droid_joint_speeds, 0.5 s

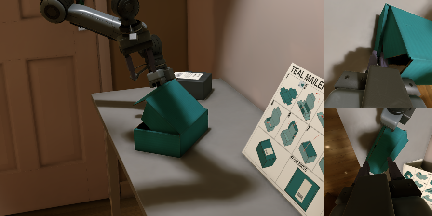R joints 74 14 -113 110 -70 -36 96, 338 -43 224, 21 0 -98, 98 -2 21, 54. L joints 12 11 -32 70 -39 -43 27, 449 39 70, 20 -38 -90, -67 -72 15, 11. Torso joints 729. Base. Camera -63 -1580 706, 27 90 -36, 95 -30 -4

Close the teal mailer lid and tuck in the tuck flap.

[-0.01, 0.03, -0.02, 0.02, 0.03, -0.02, -0.04, 0.43, -0.50, 0.16, -0.02, 0.55, 0.62, -0.14, 0.24, 0.91, 0.000, 0.000, 0.000, 0.000]
